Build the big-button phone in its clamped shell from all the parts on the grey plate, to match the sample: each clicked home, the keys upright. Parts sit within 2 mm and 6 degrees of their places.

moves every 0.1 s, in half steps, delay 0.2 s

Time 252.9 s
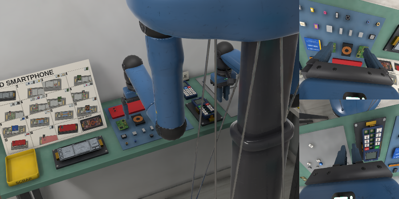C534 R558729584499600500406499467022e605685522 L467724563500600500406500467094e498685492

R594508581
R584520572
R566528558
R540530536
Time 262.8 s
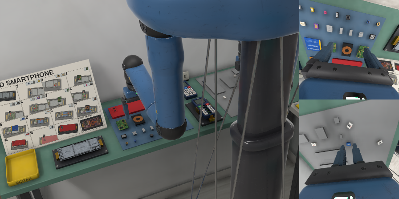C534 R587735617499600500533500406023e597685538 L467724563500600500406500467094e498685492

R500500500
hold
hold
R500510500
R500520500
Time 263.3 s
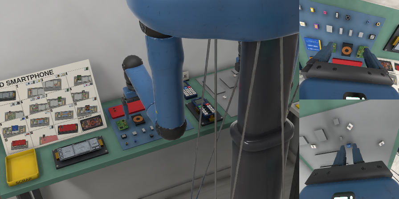C534 R587736617500600500533500405023e597685538 L467724563500600500406500467094e498685492

R500518500
R500514500
hold
hold
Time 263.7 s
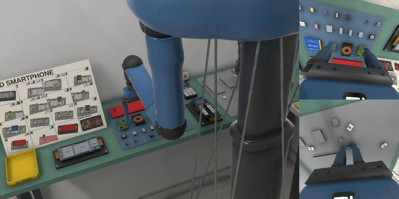C534 R587740617500600500533500405023e597685538 L467724563500600500406500467094e498685492

R500500500500500500486
hold
hold
hold
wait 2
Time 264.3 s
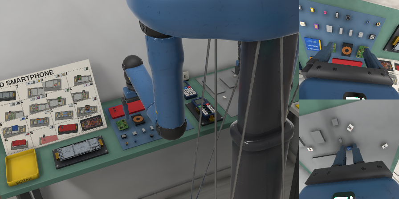C534 R587740617500600500533500405018e597685538 L467724563500600500406500467094e498685492

hold
R500500500500500500495
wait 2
R499478499
R497458497500496500500
R487452490500488500500
R471456481500476500500
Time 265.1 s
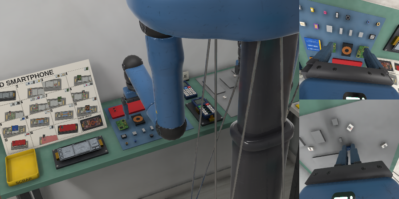C534 R587739617500600500533500405013e597685538 L467724563500600500406500467094e498685492

R445468462499452499500
R424482447499434499500
R414492440500424500500
R408498437499420501500
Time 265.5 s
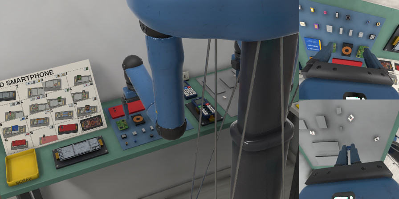C534 R580729613500600500552500415013e597685536 L467724563500600500406500467094e498685492

R407500436499418501500
R407502436499418501500
R408502437499418501500
R409504438499420501500
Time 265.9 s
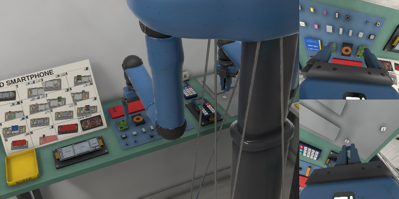C534 R560728599501600500591499459013e598685531 L467724563500600500406500467094e498685492

R419506445499430501500
R434508456497442503500
R460510473497464503500
R483510489500484503500
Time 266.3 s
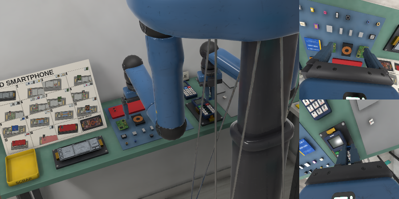C534 R541729586501600501599499516013e598685532 L467724563500600500406500467094e498685492

R494506497
R499502499500500500500
hold
hold
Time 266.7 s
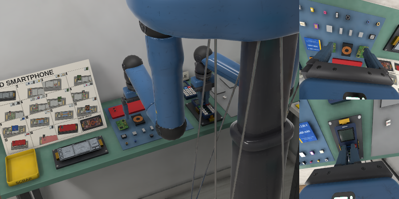C534 R535731582500600500594500533013e597685532 L467724563500600500406500467094e498685492

hold
R500504500
R500508500
R501508499
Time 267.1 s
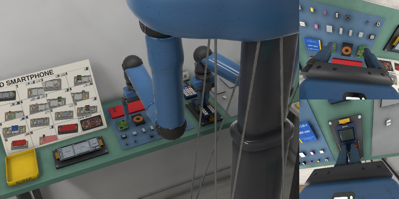C534 R535731582500600500594500533013e597685532 L467724563500600500406500467094e498685492

R501508499
R500510500
R500510500
hold
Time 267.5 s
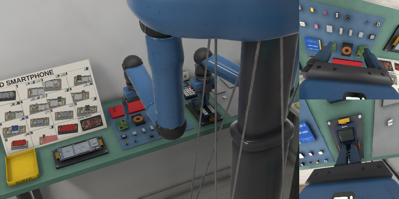C534 R535733582500600500594500533013e597685532 L467724563500600500406500467094e498685492

hold
hold
R500504500
R500500500500500500514
R500500500500500500506
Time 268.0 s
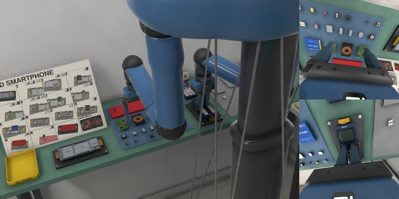C534 R535733582500600500594500533014e597685532 L467724563500600500406500467094e498685492

hold
hold
hold
hold
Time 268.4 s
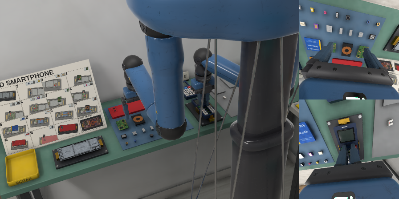C534 R535733582500600500594500533019e597685532 L467724563500600500406500467094e498685492

hold
R500496500
R503492500
R513492504
R523498508
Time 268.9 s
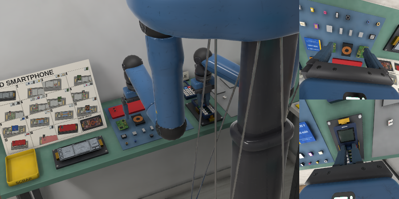C534 R535733582500600500594500533020e597685532 L467724563500600500406500467094e498685492

R519508507
R507516501
hold
R500508500
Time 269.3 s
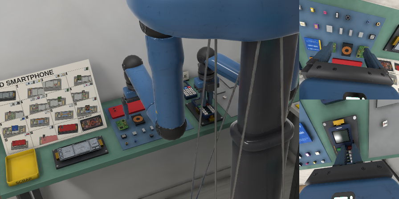C534 R539733583500600500594500533019e598685531 L467724563500600500406500467094e498685492

hold
hold
R500498500
R501488501500502500500
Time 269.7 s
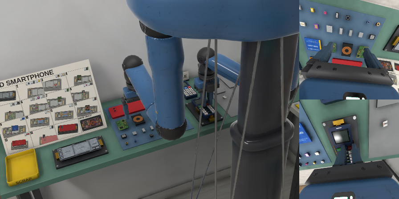C534 R539733583500600500594500533019e598685531 L467724563500600500406500467094e498685492

R507478507500512500500
R516476515500528500504
R529482525500550500500
R542490534500570500500
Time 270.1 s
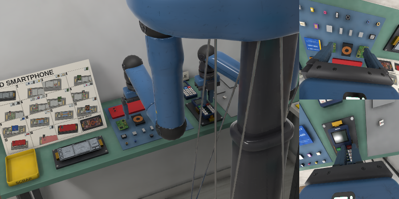C534 R540730584500600500596500527020e598685531 L467725563500600500406500467094e498685492

R549496541500582500500
R551500545500586500500
R551504545501586499500
R549510544500586497500
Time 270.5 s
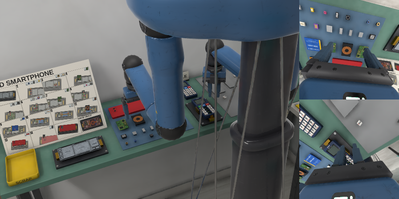C534 R549728592499600500596501472024e598685531 L467724563500600500406500467094e498685492

R543520539499576499500
R535528530500560500500
R522530518501536499500
R510524507501516499500
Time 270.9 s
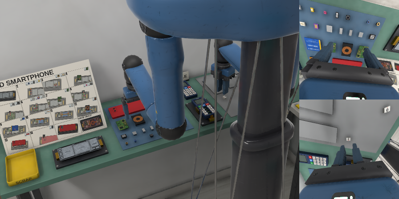C534 R559732601499600499563500422024e598685532 L467724563500600500406500467094e498685492

R503514503
hold
hold
hold
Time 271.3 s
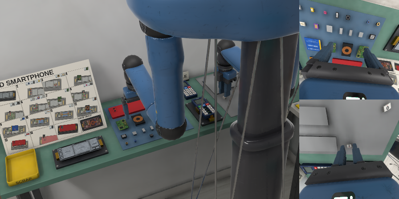C534 R562736603500600500553500415024e598685532 L467724563500600500406500467094e498685492

hold
R501510499
R501520499500502500500
R500518500
R500512500
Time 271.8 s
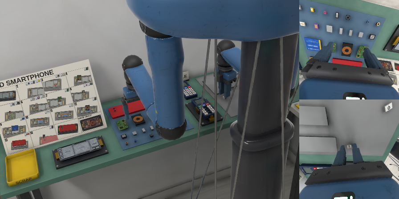C534 R562738603500600500553500415024e598685532 L467724563500600500406500467094e498685492

R500508500
hold
hold
R500498500500500500486
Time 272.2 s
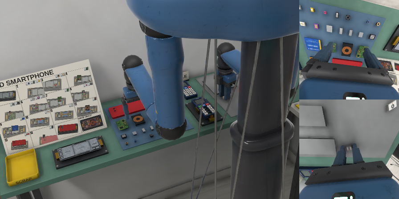C534 R562740603500600500552500415024e598685532 L467724563500600500406500467094e498685492

hold
hold
hold
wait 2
R500500500500500500495
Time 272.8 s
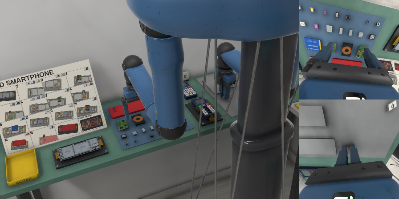C534 R562740603500600500552500415013e598685532 L467724563500600500406500467094e498685492

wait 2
R500478500
R499458499500498500500
R493452490500488500500
R483456481500472500500
R467470468500448500500
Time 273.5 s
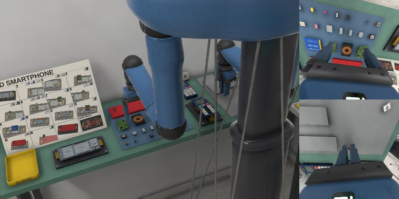C534 R561734603500600500554500416013e598685532 L467724563500600500406500467094e498685492

R454484456500428500500
R446492446500418500500
R445498445499414501500
R445502445499412501500
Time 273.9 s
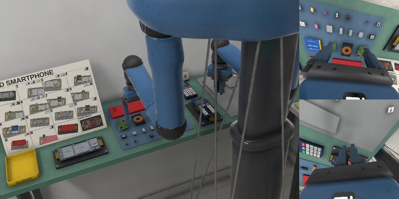C534 R553729595500600501585500447013e598685531 L467724563500600500406500467094e498685492

R444502446499414501500
R451506453500426500500
R461508463500440500500
R475508477499462501500
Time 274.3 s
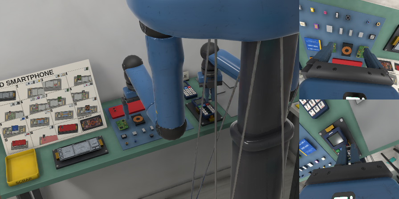C534 R541729583500600501600500510013e599685530 L467724563500600500406500467094e498685492

R490508490499484501500
R497504497
hold
R500500500500500500500
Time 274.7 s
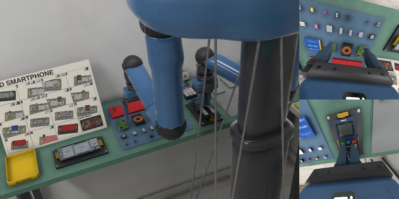C534 R537731578500600500594500533013e599685530 L467724563500600500406500467094e498685492

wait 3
R500504500
R500508500
R501510499
R501510499
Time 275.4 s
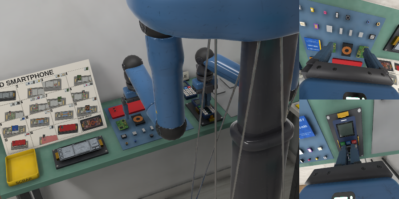C534 R536731578500600500594500533013e599685530 L467724563500600500406500467094e498685492

R500510500
R500510500
hold
hold
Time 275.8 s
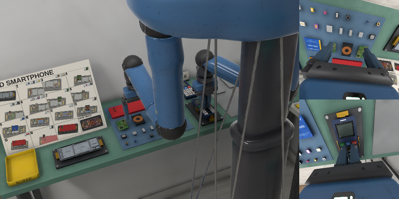C534 R537733578500600500594500533013e599685530 L467724563500600500406500467094e498685492

hold
R500504500
R500502500500500500514
R500500500500500500506
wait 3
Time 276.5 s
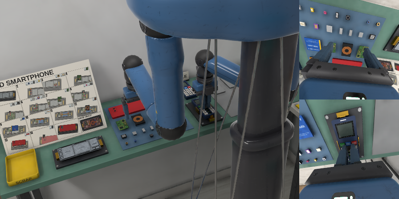C534 R537733578500600500594500533013e599685530 L467725563500600500406500467094e498685492

hold
hold
R501496501
R504492501
R513492504
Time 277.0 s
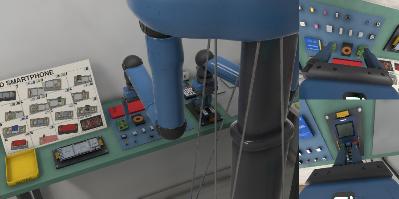C534 R536733578500600500594500533019e599685530 L467724563500600500406500467094e498685492

R523498508
R517508505
R507516501
hold
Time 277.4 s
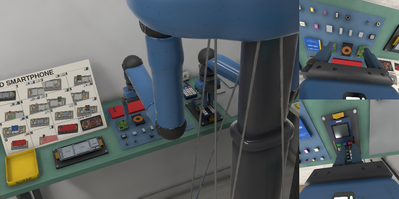C534 R540732580500600500594500533019e601685529 L467724563500600500406500467094e498685492

R500508500
hold
hold
R500498500
R501488501499502499500
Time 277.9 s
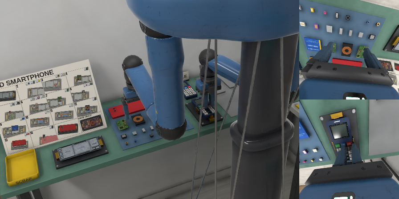C534 R540733580500600500594500533020e601685529 L467724563500600500406500467094e498685492

R506478511500514500500
R512476522500530500500
R524482539500556500500
R534490554500578500500
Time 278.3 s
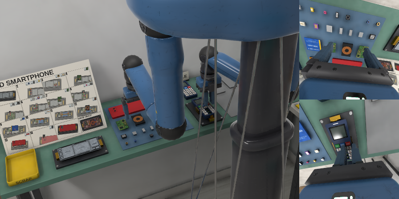C534 R541730581500600500597500526019e601685529 L467725563500600500406500467094e498685492

R540496563500590500500
R541500567500594500500
R543500565501594499500
R543500565501596499500
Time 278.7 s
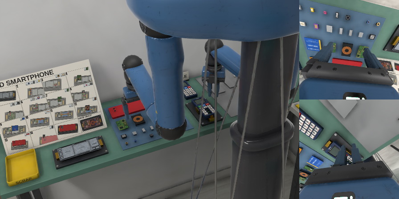C534 R549728593499600500594501466019e598685532 L467724563500600500406500467094e498685492

R541500567501596499500
R541498567500594500500
R541498567500594500500
R541500567500596497500
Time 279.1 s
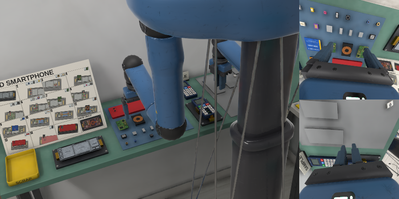C534 R558729608500600500547500412019e595685538 L467724563500600500406500467094e498685492

R541500567500596497500
R543498565500596500500
R543498565500596500500
R541500567501596499500
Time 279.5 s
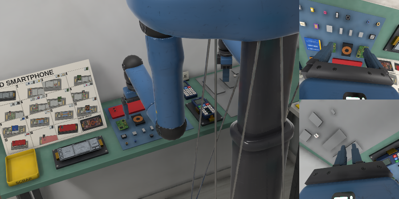C534 R567729623500600499475499403019e592684548 L467724563500600500406500467094e498685492

R541504567501596499500
R541508564501592499500
R537518557501582499500
R528528546500566500500
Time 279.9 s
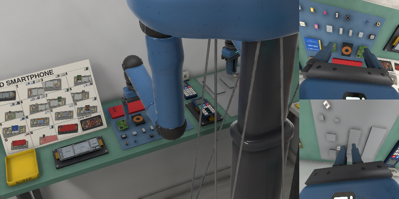C534 R576729638500600500417500445019e592681559 L467724563500600500406500467094e498685492

R518528528501540501500
R509524511503518500500
R501514501501506499500
hold
